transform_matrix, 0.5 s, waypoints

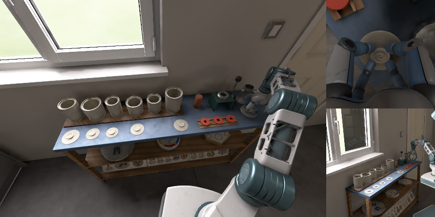R 694 -236 819, 5 -1 -100, 70 -71 4, 36, tips 0 -27 157, 26 0 157, 0 28 157, -29 0 157. Base. Camera 18 181 1443, 66 15 -74, 22 -97 0
matrix: 0.709 0.704 0.048 0.694 0.705 -0.709 -0.009 -0.236 0.027 0.040 -0.999 0.819; gripper: 0.036; thumb: 0.000 -0.027 0.157; index: 0.026 0.000 0.157; middle: 0.000 0.028 0.157; ring: -0.029 0.000 0.157
base: 0.000 0.000 0.000

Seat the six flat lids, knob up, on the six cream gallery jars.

matrix: 0.733 0.591 0.337 0.604 0.629 -0.778 -0.005 -0.126 0.259 0.216 -0.942 0.940; gripper: 0.021; thumb: 0.000 -0.018 0.153; index: 0.012 0.000 0.151; middle: 0.000 0.013 0.151; ring: -0.013 0.000 0.151
